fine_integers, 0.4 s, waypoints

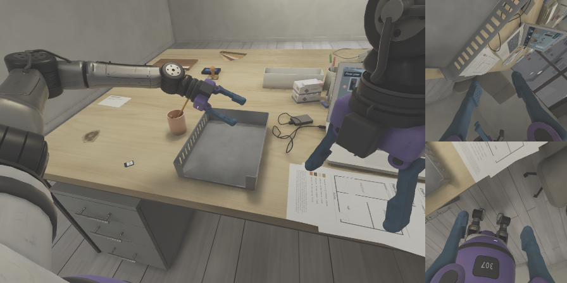R 444 31 276, 0 0 -100, 0 -100 0, 100. L 520 417 182, 65 -61 -45, 76 46 46, 60. Camera 206 -53 519, 34 71 -62, 87 -49 -8
44353,3133,27627,31408,-4,-4,10000,51992,41678,18224,12369,16294,-1388,6000

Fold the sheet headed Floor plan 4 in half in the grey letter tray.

44369,3123,27631,31417,0,-14,10000,54730,35404,16575,15785,16178,-970,6000
